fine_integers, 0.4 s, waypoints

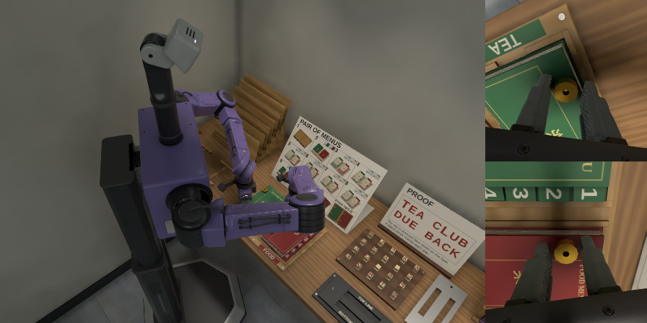R 464 -14 53, 0 0 -100, 79 62 0, 34. L 282 76 53, 0 0 -100, 11 99 0, 34. Base. Camera 67 -757 1177, 17 68 -72, 97 -24 0
46365,-1372,5310,-13737,-28238,-39,3391,28213,7581,5275,-1791,-31352,30,3395,0,0,0

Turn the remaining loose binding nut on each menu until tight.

46388,-1379,5282,-10195,-29712,-39,1591,28169,7525,5259,2040,-31340,5,1595,-1,-11,-1
